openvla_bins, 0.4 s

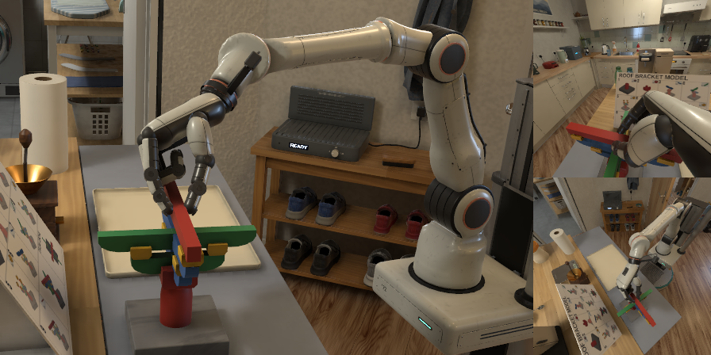R -138 40 1208, 9 96 -26, -97 2 -24, 4, tips 22 49 176, 23 84 178, 10 64 89, -15 60 80, -31 60 72. Base. Camera 709, 7 -93 -35

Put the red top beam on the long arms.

128 130 129 128 128 128 1 128 128 128 128 128 128 128 128 128 128 128 128 128 128 128 128 128 128
